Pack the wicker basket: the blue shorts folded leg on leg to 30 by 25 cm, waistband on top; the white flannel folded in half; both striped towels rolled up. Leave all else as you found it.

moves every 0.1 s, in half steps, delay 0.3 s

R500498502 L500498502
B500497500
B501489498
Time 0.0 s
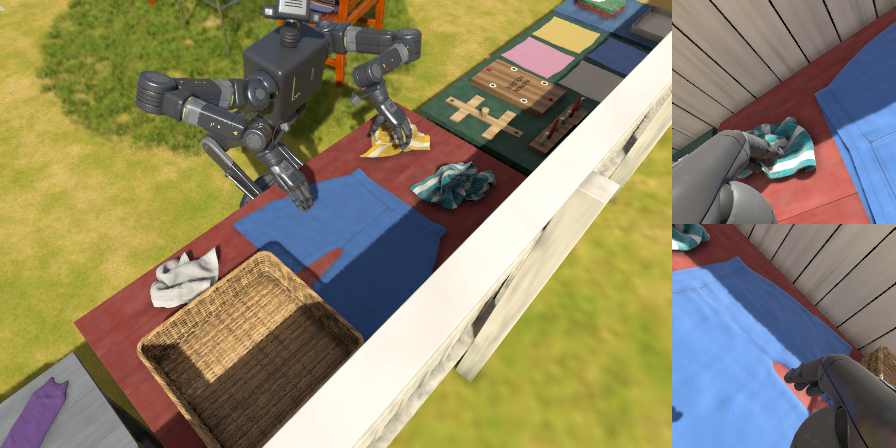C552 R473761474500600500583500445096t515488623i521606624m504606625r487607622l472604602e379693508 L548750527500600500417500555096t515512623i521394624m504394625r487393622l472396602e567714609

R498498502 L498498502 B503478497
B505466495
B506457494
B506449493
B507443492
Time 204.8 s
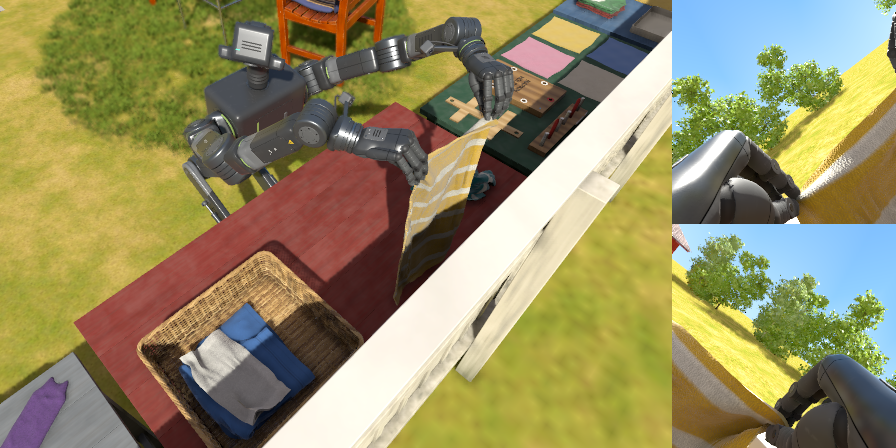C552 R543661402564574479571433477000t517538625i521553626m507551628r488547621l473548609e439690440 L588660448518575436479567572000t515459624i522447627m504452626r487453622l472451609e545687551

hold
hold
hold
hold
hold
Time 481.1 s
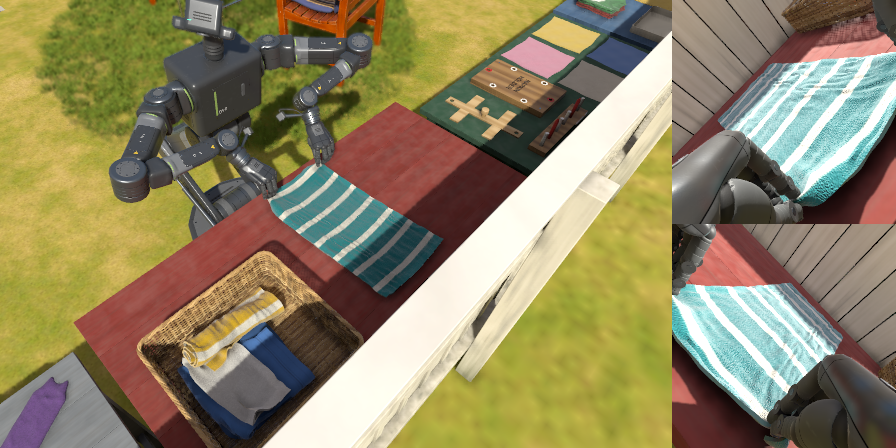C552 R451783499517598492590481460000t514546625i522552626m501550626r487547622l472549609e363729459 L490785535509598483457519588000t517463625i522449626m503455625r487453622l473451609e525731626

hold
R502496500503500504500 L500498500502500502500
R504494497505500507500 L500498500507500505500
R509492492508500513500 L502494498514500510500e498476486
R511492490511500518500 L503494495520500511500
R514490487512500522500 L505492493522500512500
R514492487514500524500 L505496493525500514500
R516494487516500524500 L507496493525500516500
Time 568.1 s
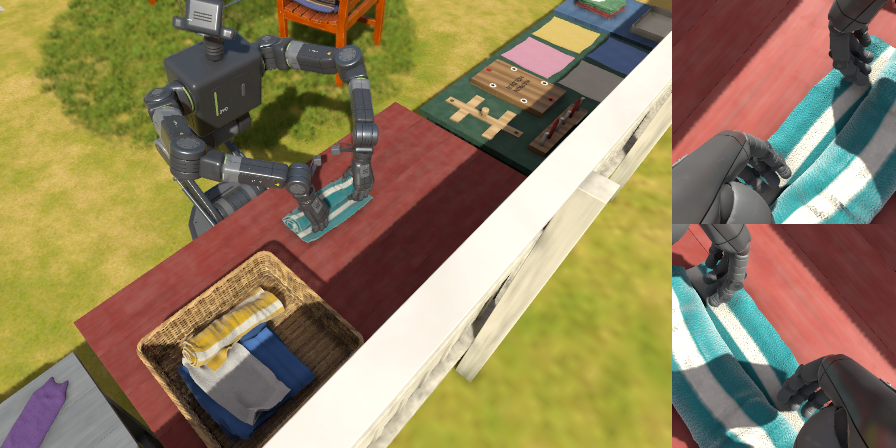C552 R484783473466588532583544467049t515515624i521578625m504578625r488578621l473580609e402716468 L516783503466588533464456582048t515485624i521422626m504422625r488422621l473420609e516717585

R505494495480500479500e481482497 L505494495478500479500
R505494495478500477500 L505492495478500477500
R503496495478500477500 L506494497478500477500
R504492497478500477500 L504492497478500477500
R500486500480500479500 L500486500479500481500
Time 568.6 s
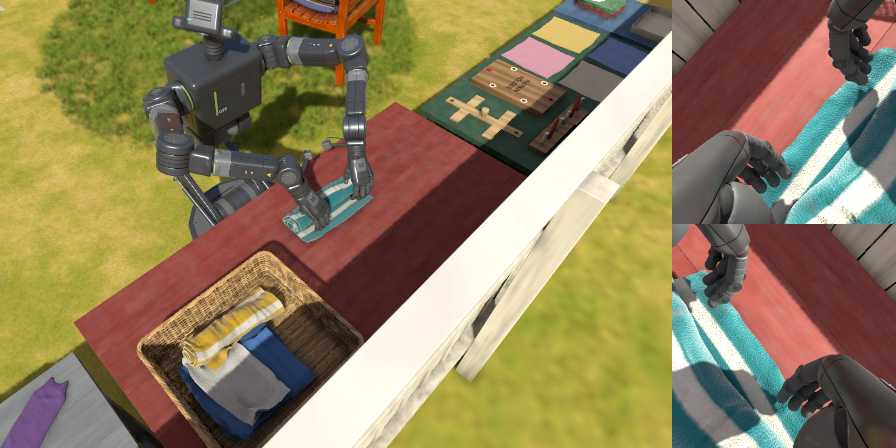C552 R486782471483597516589522461047t515515624i521578626m504578625r488578621l473580609e396710467 L518782501483597516458478588047t515485624i521422626m504422625r488422621l473420609e518712592

R497474505483500481500 L494476503481500483500e499476516
R493470507485500484500 L493468507483500485500e499476520
R491468510486500486500 L491468510487500484500
R488476512488500490500e486486498 L488476512490500488500
R486480514490500491500e488490500 L486482513490500491500
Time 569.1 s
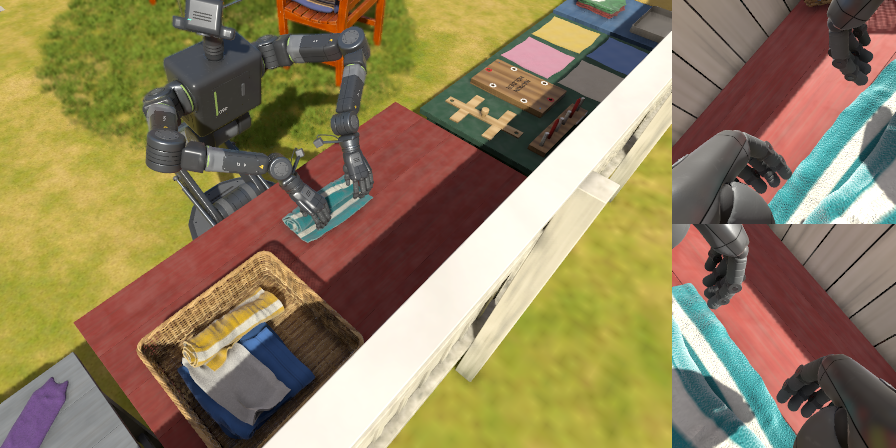C552 R488780469501600499591499459047t515515624i521578626m504578625r488578621l473580609e390707466 L519780500500600499456501590047t515485624i521422626m504422625r488422621l473420609e519708597

R482486515493500493500e486494498 L485486517493500495500
R479490520495500495500e481494497 L481488519495500495500
R476490524495500495500 L476490524495500495500
R472492529495500495500 L470492529495500495500
R469494532495500495500 L469494532495500495500
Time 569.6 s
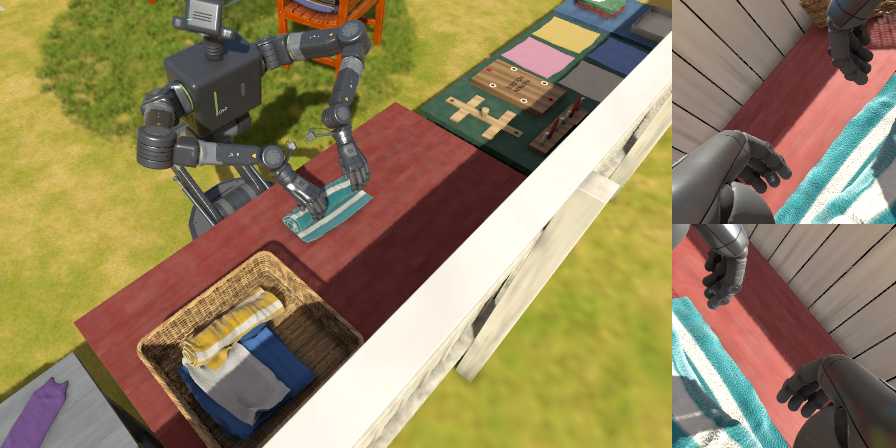C552 R485775472511599490591486460047t515515624i521578626m504578625r488578621l473580609e385704465 L516775502510599490457513589047t515485624i521422626m504422625r488422621l473420609e519704603

R469496532495500495500 L467496532495500495500
R470496529495500495500 L470498529495500495500e502500514
R476498524 L476498524e502498512
R483498517498500498500 L485498517498500498500e499494506
Le501498504
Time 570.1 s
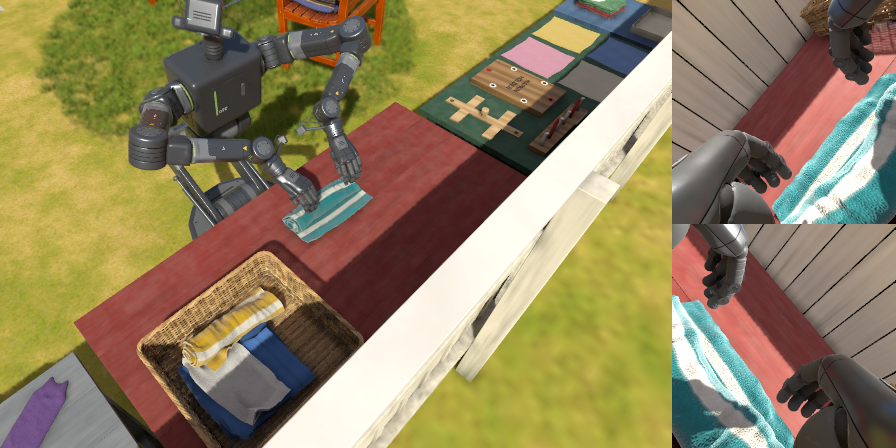C552 R478773478515598486590480461047t515515624i521578626m504578625r488578621l473580609e380704464 L509773509515598486458519588047t515485624i521422626m504422625r488422621l473420609e520705608

hold
hold
hold
R497504505 L494504501
R495512509 L490512502
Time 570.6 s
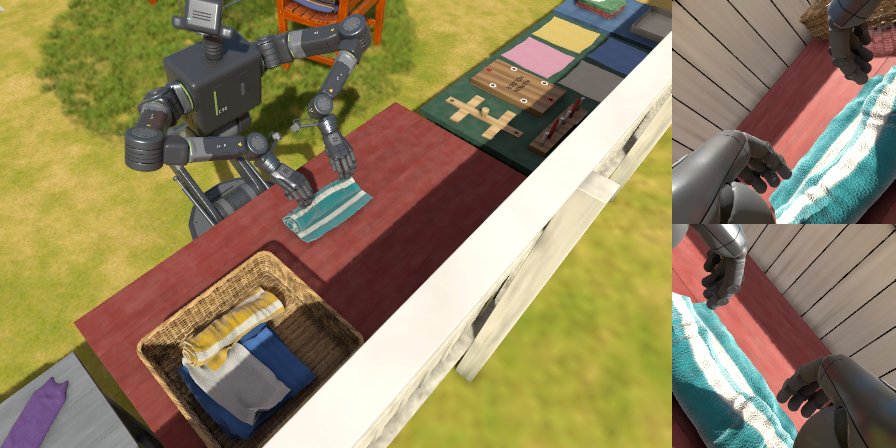C552 R476773481517597484589478461047t515515624i521578626m504578625r488578621l473580609e379704464 L507773511516597484458521588047t515485624i521422626m504422625r488422621l473420609e520704609

R494526515 L484524501500500498500
R495534517498500498500 L484534501
R495542517e515522495 L484542501498500498500
R494544513 L488544502498500498500
R495544509498500498500 L492544503
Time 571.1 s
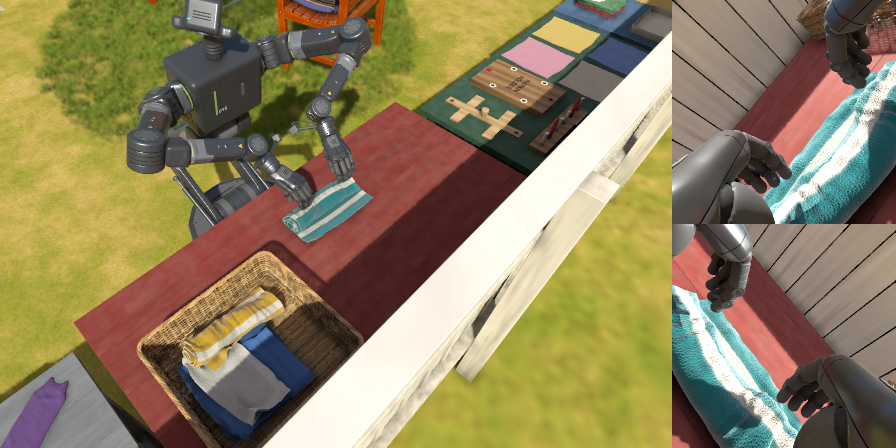C552 R475777483516597484590479461047t515515624i521578626m504578625r488578621l473580609e380706463 L505777511516597484458521588047t515485624i521422626m504422625r488422621l473420609e521706607

R497542505 L496542503497500496500
R498534502497500496500 L498534502
R498524502 L498524502e500516490
R498514502 L498512502
hold
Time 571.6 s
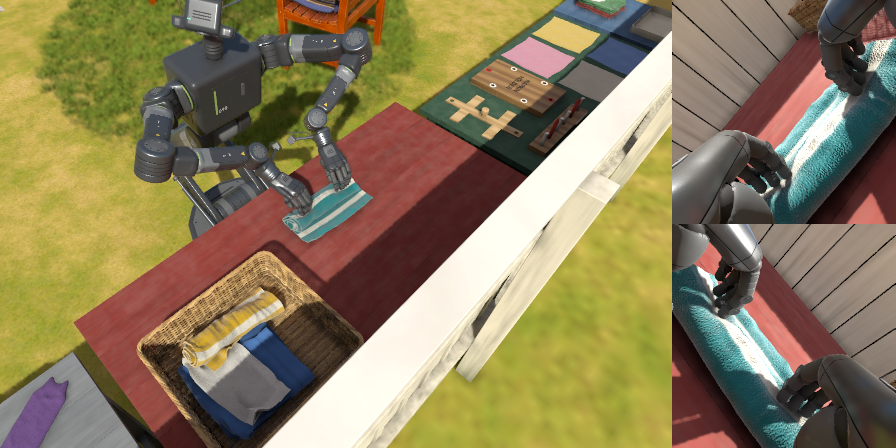C552 R474787485518597483589477462048t515515624i521578626m504578625r488578621l473580609e383713462 L503787511518597483458524588047t515485624i521423626m504422625r488422621l473420609e522714604

R498504500 L500504500
Ri501499500 Li500499499
hold
Rt500505500i500495500m500495500r500495500l500494500 Lt500495500i500505500m500505500r500505500l500506500
Li500504501
Ri500495500m500495500r500495500l500494500 Lt500495500m500505500r500505500l500506500
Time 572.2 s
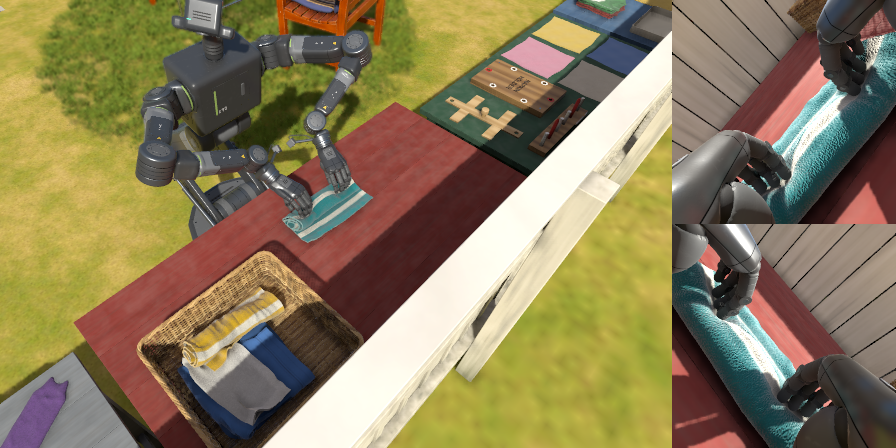C552 R475789485520596482589475462048t515515624i521578625m504578625r488578621l473580609e384716462 L503789511519596482458525588047t515485624i521423625m504423625r488422621l473420609e522716603

R496506501503500504500t500503500i500494500m500495500r500495500l500494500 L498504502502500502500t500496500i500505500m500505500r500505500l500506500
Rt500503500m500495500r500495500l500495500 Lt500496500i501506500m500505500l500506500
R496506501t500503501i500494500m500495500r500495500l500495500 Lt500496500m500505500r500505500l500505500
Rt500503500i500493499m500494499r500495500l500495500 L499506504t500496500i500506500m500506500r500505500l500505500
R496506501503500504500t500504500i500493499r500495500l500495500 L499506504504500501500t500496500i500507500m500506500r500505500l500505500
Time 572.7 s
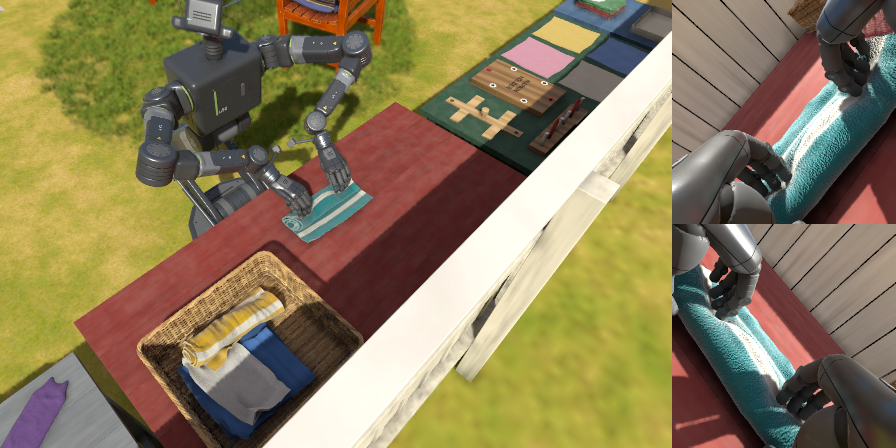C552 R475789484520596482589475462040t515520624i521576626m504575626r488573622l473573609e384716462 L504789511519596481459525588038t515479624i520426626m504427625r488427621l472428609e522716603

Rt500505500i500498500m500494500r500495500l500495500 L499506504505500503500t500495500i500502499m500507499r500505500l500505500
Rr500494500l500496500 Lt499495500i500501499m500507499r500505500l500504500
R496508501503502504500t500505500m500495500r500494500l500495500 L499508506t499494500m500502499r500506500l500504500
Rt500505500m500499499r500494499l500496500 Lt499494500r500506500l500504500
Rt500505500r500493499l500496500 L501508504t500493499i501500500r500507499l500504500
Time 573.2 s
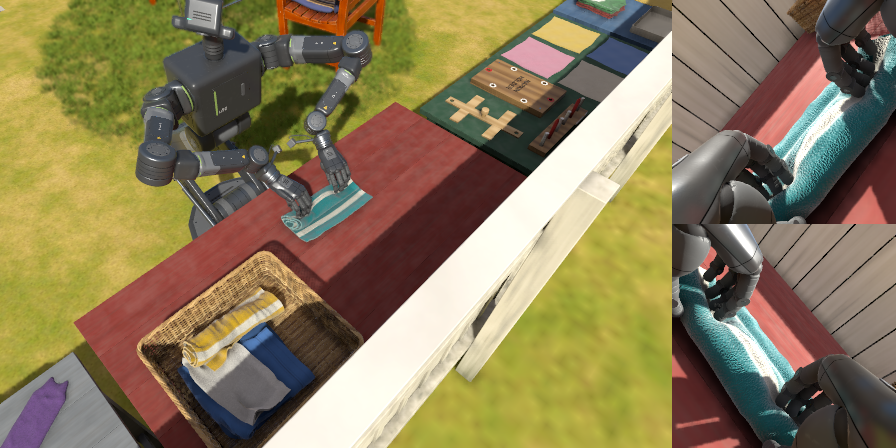C552 R475789484519597482589475462031t515526624i521573626m504570625r488568622l472564609e383716462 L504789510518597482459524588030t516475625i521429626m504431626r487433622l472436609e522715603

R496508501503500504500t500505499l500495500 Lt500492499r500508499l500504500
Rt500506500r500494500 L501508504505500503500t500492499m500502499r500508499l500504500
Rm500499500r500494500l500495500 Lt500492498i500503500m500503499r500497499l500495501
Rt500505500r500493499l500495500 Lt501478492i499511498m500507498l501490500
R496510501503500506500t500507499r500497499l500495500 Lt503466485i499518496m501511497
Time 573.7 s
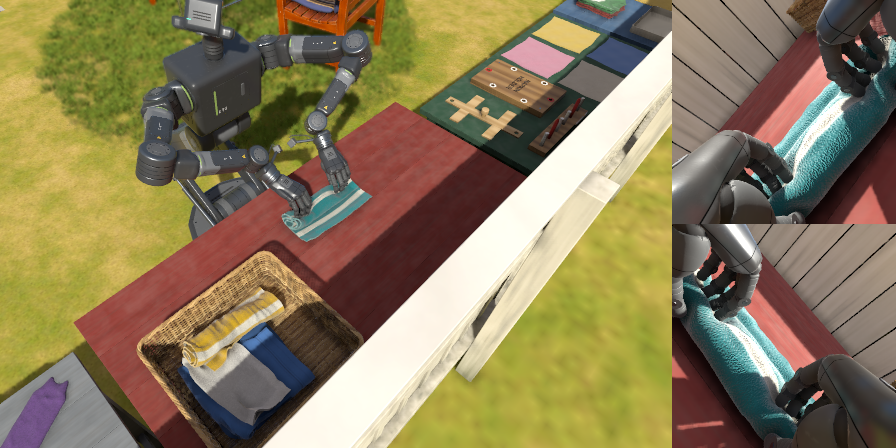C552 R475789484519597483589476462025t515532625i520573626m504570625r488561622l472557609e384716462 L504789510518597482459524588026t515471625i521428625m504431626r487439623l472443609e522715603

Rt499507499l501496500 Lt503467483i499519494m501512496r501500500
Rt499507499 L501510504t503474486i500518495r501505498l500499500
Rt499507499
Rt500510497i500493499m500497500r500505499l499511501
Rt502523491i500485497m500493498l500517500 Lm500512496r500504499
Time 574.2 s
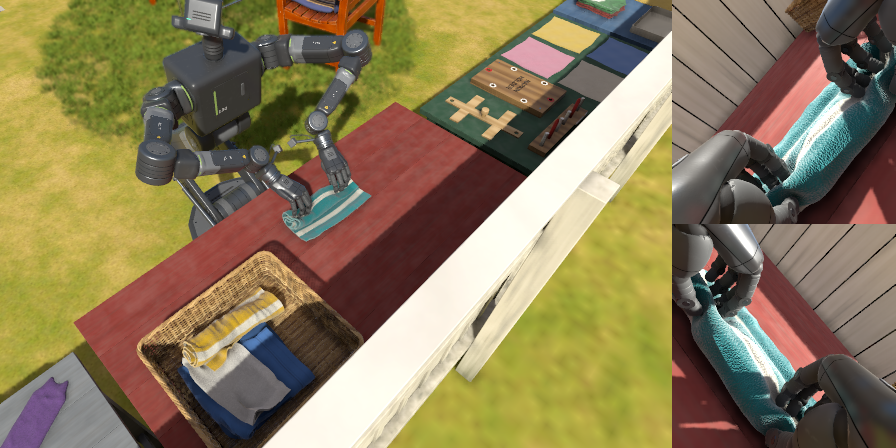C552 R475789484518597484590477462021t516536625i520573626m504571625r487559623l472550609e384715462 L504789510517597483459523588012t517457621i521430625m504431625r487435622l473434609e522715603

Rt504534482i500478494m500488496l500514500 L499508506505498503500i499518495
Rt504533481i500477493r500500499
Rt503529483r501495499
R496508501r501496499
hold
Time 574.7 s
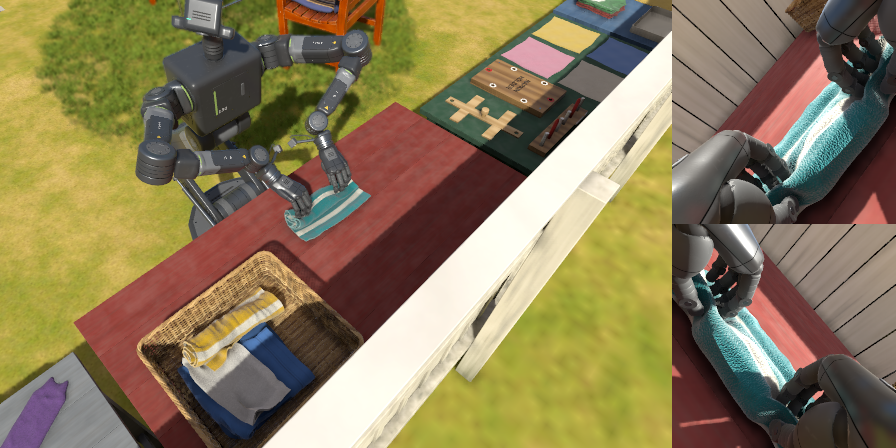C552 R475789484518597484590477462010t516546623i521572626m504570625r487564621l472565610e384715462 L504789510517597483458522588011t517457621i521430625m504432625r487436621l473434609e522715603

Rr500496499
hold
R496510501503502504500
R496504501505502505500 L499504506505500503500
R496496501508502509500e505478505 L499496506509500507500
R496480499513500516500 L501480506516500513500
R498466498520500521500 L501464504521498519500l500501500
R500448498520502521500 L503448504520498521500e484438501
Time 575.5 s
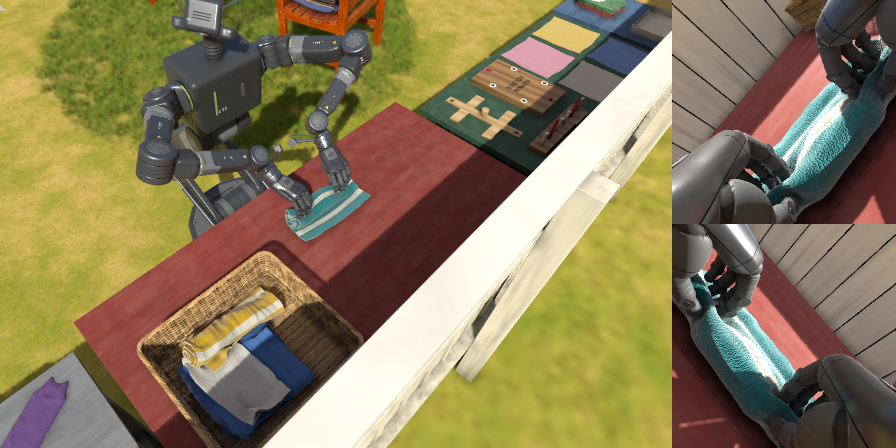C552 R475789484517597485590478461009t516547622i521571625m504570625r488563621l472566610e384715462 L504789510516597484458521588011t517457621i521430625m504432625r487436621l473434609e522715603

R502438498517502517500r500497499 L500438500517498517500t503475487
R505430495513500514500r500498499 L504430497512500512500
R509428492512500510500 L505428493510500511500i499517495
R512428490510500509500e501462516 L509428492510500511500m501511496
R512428488510500509500r501497499 L509428490510500511500t503474486
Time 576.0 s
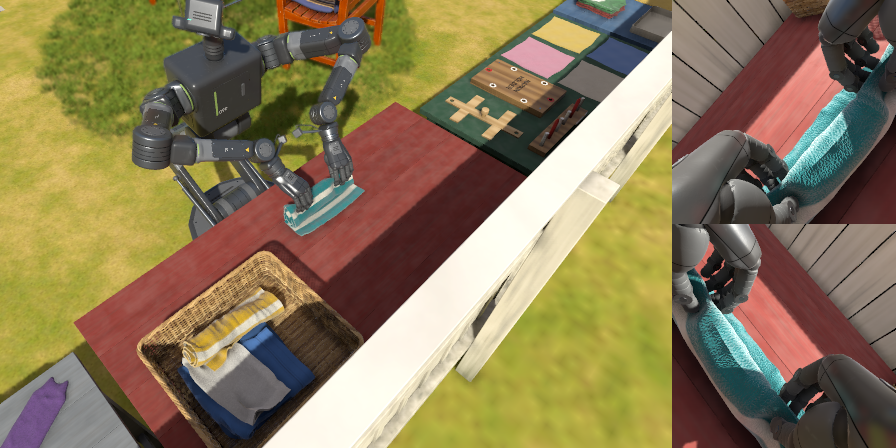C552 R475779484502600497591497459007t516547622i521570625m504568625r487562621l472566610e384704465 L504779511502600498456503590010t517457622i521432625m504433625r487437621l473435609e519704603

R512428488508500509500 L509428490508500509500r501503499l500501500
R512430488507500507500 L509430490505500505500i499517495e488474498
R512430490505500505500 L509430492505500503500
R511430490 L509430492
R509430490 L509430492i500517495
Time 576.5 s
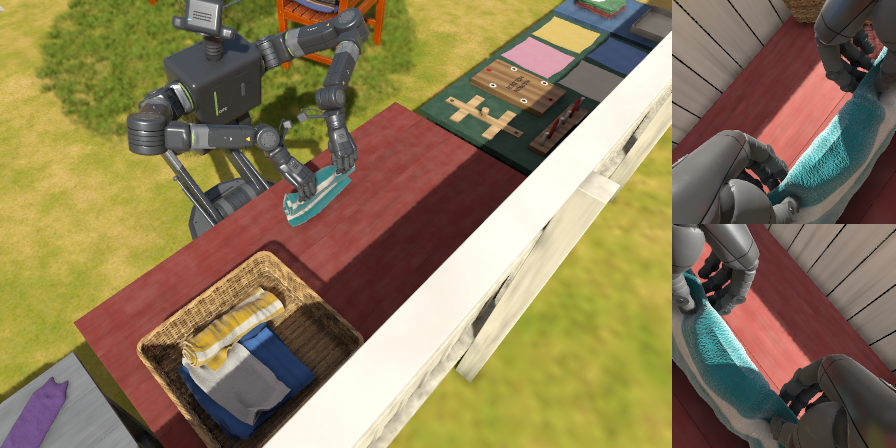C552 R478762482495600505591507459007t517546623i521569625m504568624r488562621l472566610e383695468 L505762509494600505457493590010t517458622i521432625m504434625r488438621l473436609e517697604

R510430488e508480513 L511430490m500511497
R510432488e509478515 L511432490
R511432490 L511432490500498502500i499518494m500511496
R511430490 L511432490t503472485l500501500
R512430488500500502500 L511430490m501511496e484478487
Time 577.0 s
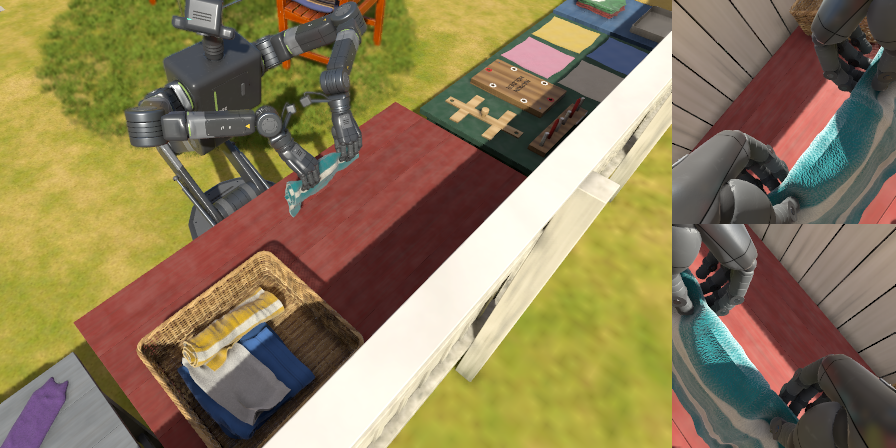C552 R481746479493600507591509460007t517546623i521569625m504567624r488562621l472566610e383691470 L508746507494600507457491590010t517458622i521433625m504434625r488438621l473436609e514691604

R510432488 L511432490502500500500
R511436490 L511434490
R509448492 L509448492
R507462493 L507460495
R504476497 L504476497
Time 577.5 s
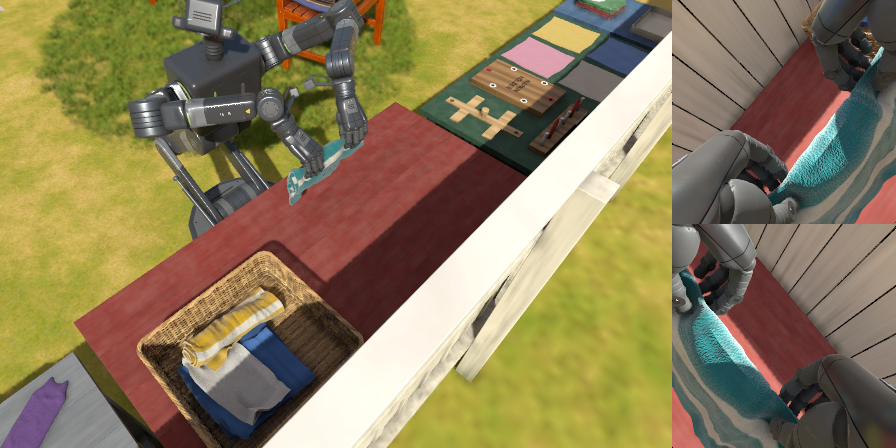C552 R484729476493599507591509460007t517546623i521569625m504567624r488562621l472566610e386686474 L511729504493599507457490590009t517458622i520433625m504434625r488438621l473437609e510686601

hold
hold
hold
hold
hold
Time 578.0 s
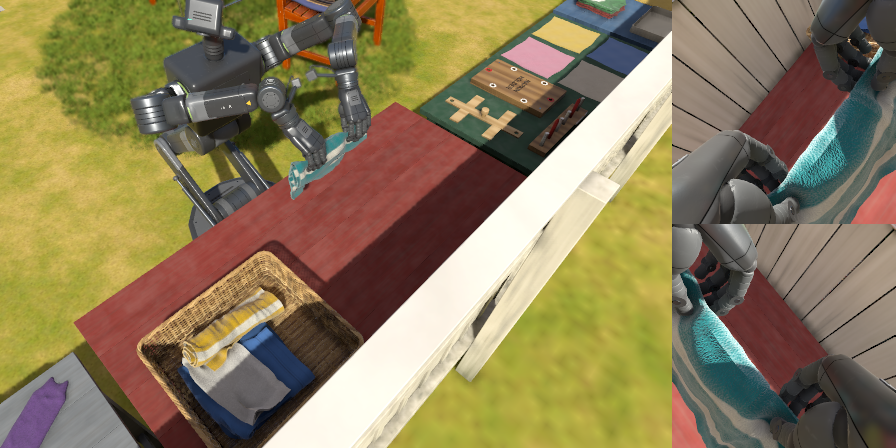C552 R485723475493599507591510460007t517546623i521569625m504567624r488562621l472566610e388685476 L512723503493599508457490589009t517458622i520433625m504434625r488438621l473437609e509685599

hold
hold
hold
hold
hold
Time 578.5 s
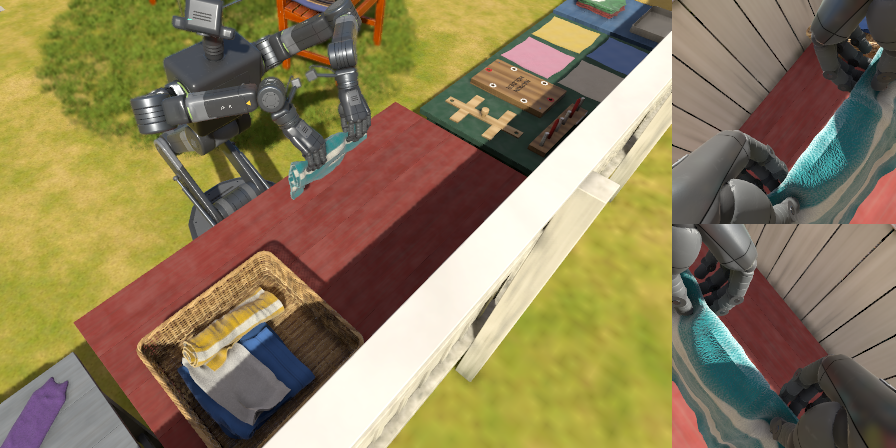C552 R485723475493599507591509460007t517546623i521569625m504567624r488562621l472566610e388685476 L512723503493599507456490589009t517458622i520433625m504434625r488438621l473437609e509685599

hold
hold
hold
hold
hold
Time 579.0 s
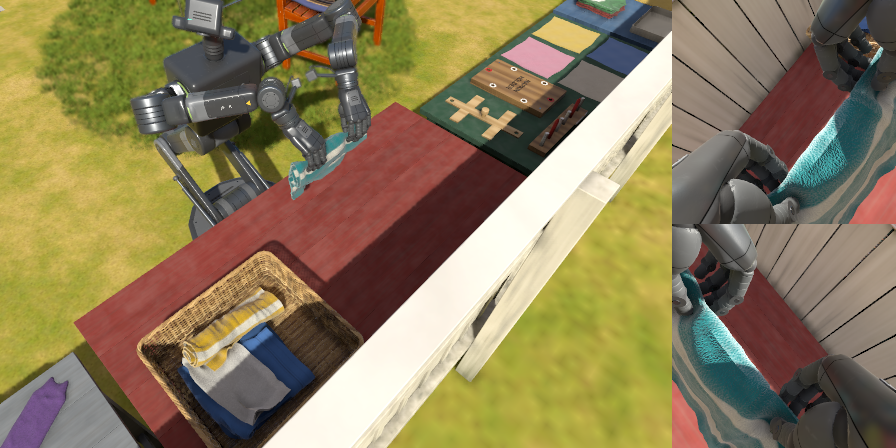C552 R485723475493599507591509460007t517546623i521569625m504567624r488562621l472566610e388685476 L512723503493599507456490589009t517458622i520433625m504434625r488438621l473437609e509685599

hold
R498498502502500500500
hold
hold
hold
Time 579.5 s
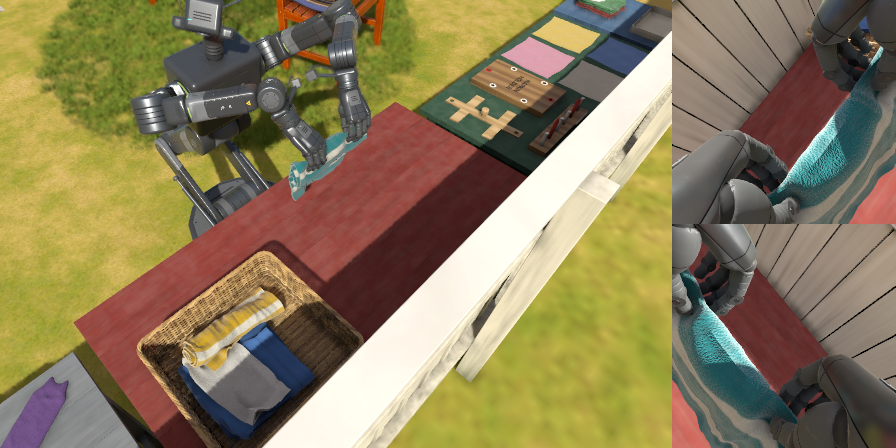C552 R485723475493599507591510460007t517546623i521569625m504567624r488562621l472566610e388685476 L512723503493599507456490589009t517458622i520433625m504434625r488438621l473437609e509685599

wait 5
B502496500
B505489500
B510480500
R495500493 B514472500
B517465501
B520458501
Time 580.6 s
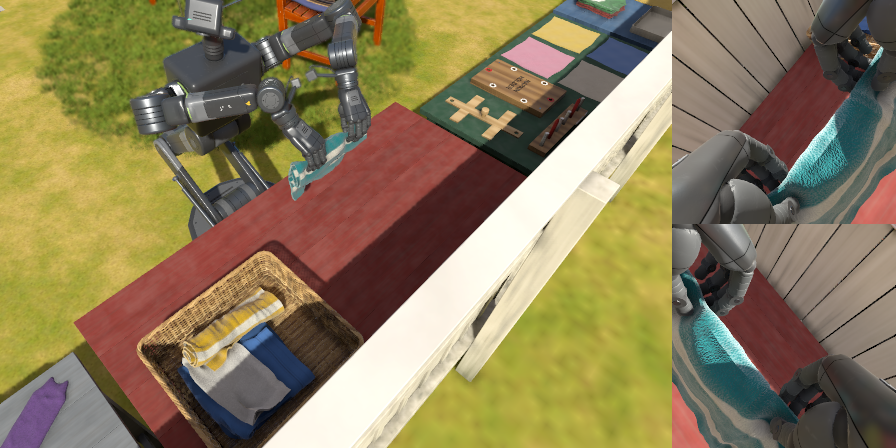C552 R485723474493599507591510460007t517546623i521569625m504567624r488562621l472566610e387685474 L512723502493599507456490590009t517458622i520433625m504434625r488438621l473437609e508685598

B523453501
B526447501
B528443501
B530439501
B531436500
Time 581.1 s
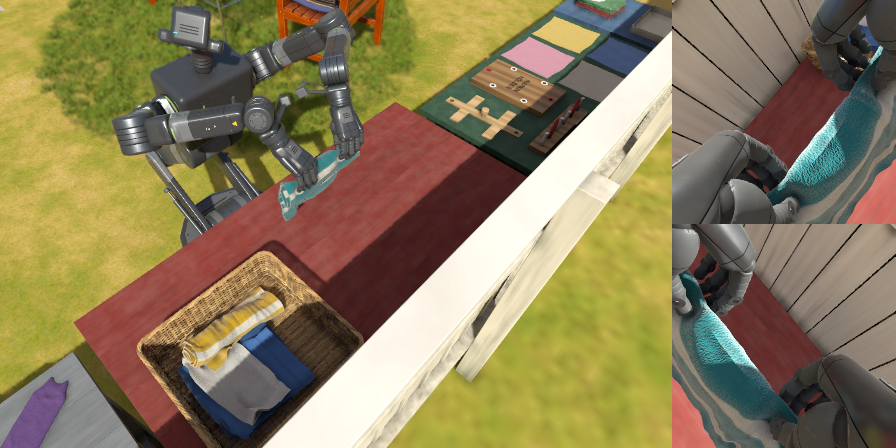C552 R478723451493599507591510460007t517546623i521569625m504567624r488562621l472566610e380685448 L505723479493599507456490589009t517458622i520433625m504434625r488438621l473437609e500685572

B532434501
B533432501
B533433501
B532433501
B531435501
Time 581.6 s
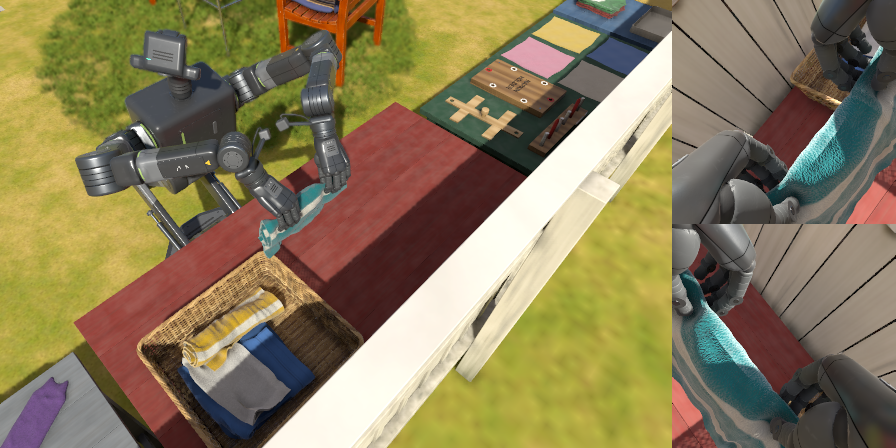C552 R468724420493599508591510460007t517546623i521569625m504567624r488562621l472566610e371685421 L495724449492599507456490589009t517458622i520433625m504434625r488438621l473437609e491685545

B531437501
B529442501
B527446501
B524451501
B520458500
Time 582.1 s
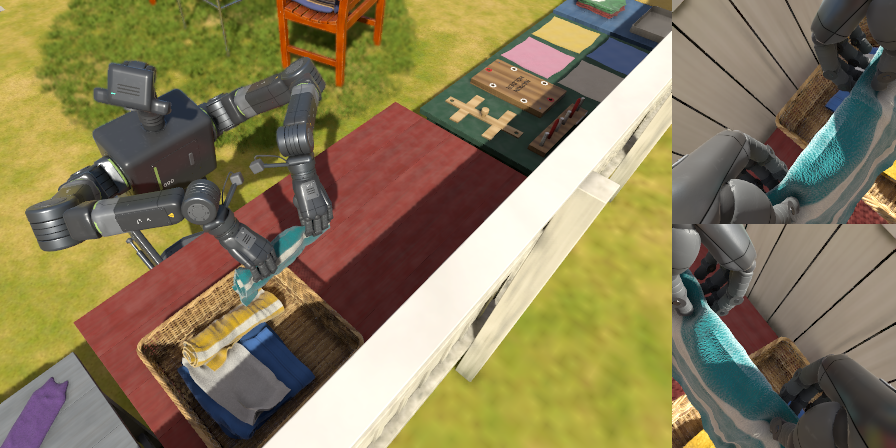C552 R457723385493599508592510461007t517546623i521569625m504567624r488562621l472566610e360685385 L484723413493599508456490589009t517458622i520433625m504434625r488438621l473437609e480685510

B517464500
B514471500
B510479501
B506487501
hold
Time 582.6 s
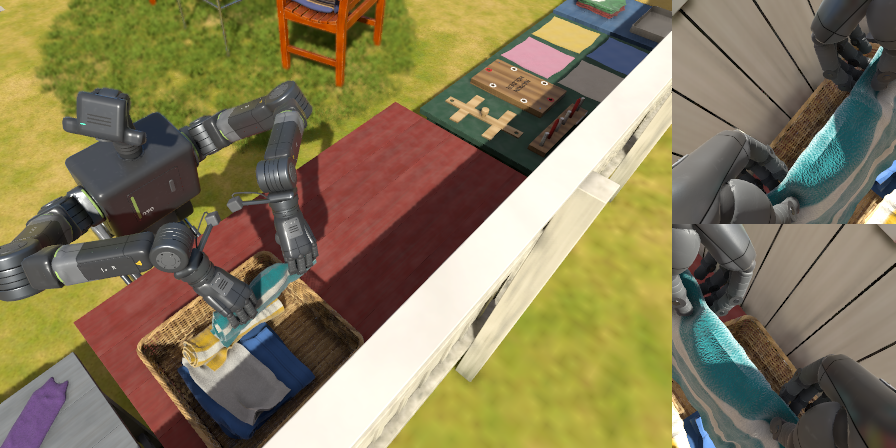C552 R449724359493599508592510461007t517546623i521569625m504567624r488562621l472566610e352685359 L476724388493599508456490589009t517458622i520433625m504434625r488438621l473437609e472685485

hold
hold
B500499500
hold
hold
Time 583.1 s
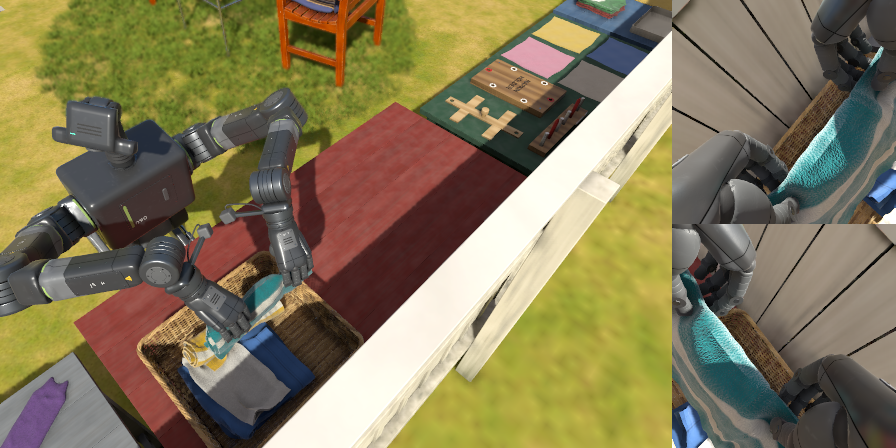C552 R447723353493599508592510461007t517546623i521569625m504567624r488562621l472566610e351685353 L474723382493599507455490589009t517458622i520433625m504434625r488438621l473437609e470685479

hold
hold
hold
hold
hold
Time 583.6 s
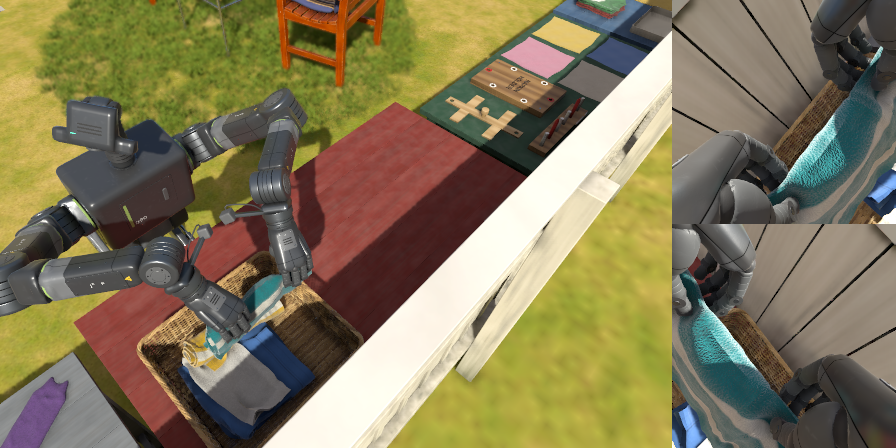C552 R447724353493599508592510461007t517546623i521569625m504567624r488562621l472566610e350685352 L474724381493599508455490589009t517458622i520433625m504434625r488438621l473437609e469685478

hold
hold
hold
hold
hold
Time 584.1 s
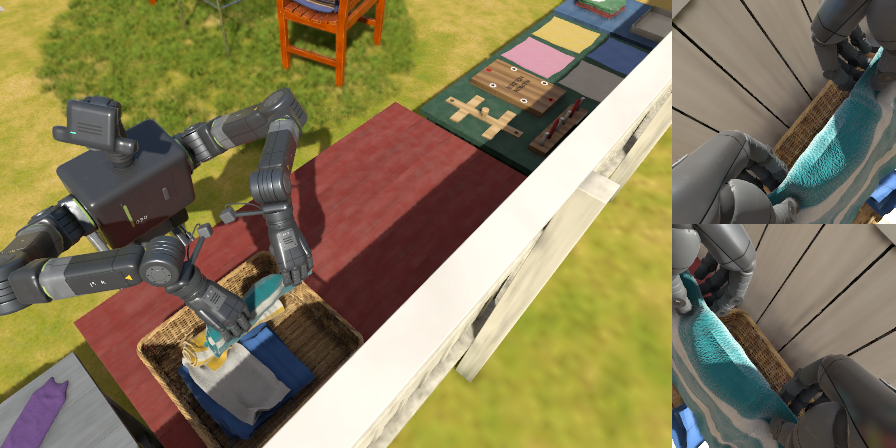C552 R447723353493599508592510461007t517546623i521569625m504567624r488562621l472566610e350685352 L474723382493599507455490589009t517458622i520433625m504434625r488438621l473437609e469685478

hold
hold
hold
hold
hold
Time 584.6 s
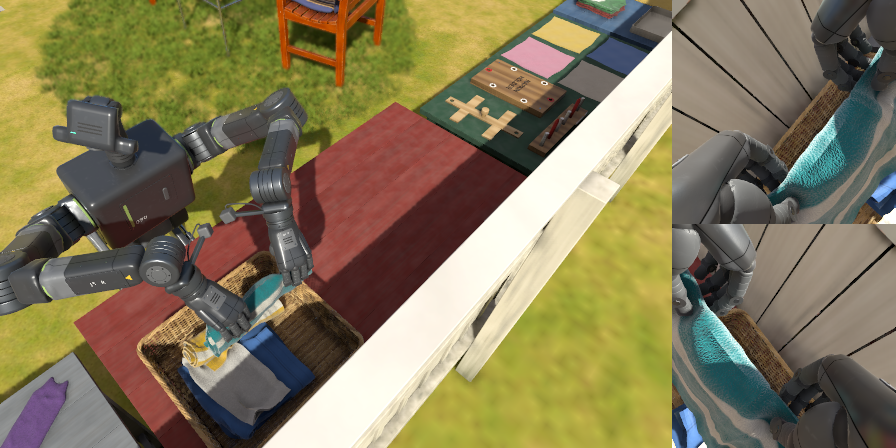C552 R447723353493599508592510461007t517546623i521569625m504567624r488562621l472566610e350685353 L474723382493599507455490589009t517458622i520433625m504434625r488438621l473437609e469685478

hold
hold
hold
hold
hold
